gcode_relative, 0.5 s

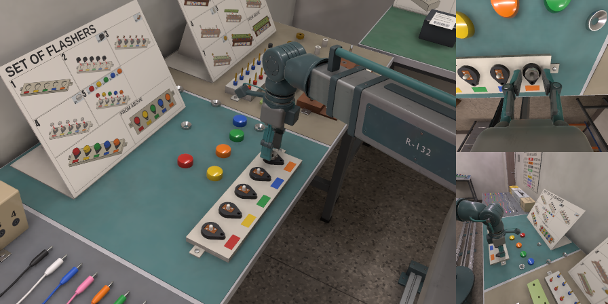R 542 -213 45, 0 0 -100, 0 -100 0, 40. Camera 213 649 771, 35 -69 -63, -86 -50 6

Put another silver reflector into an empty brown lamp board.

G91 G1 X45.8 Y-60.0 Z7.2
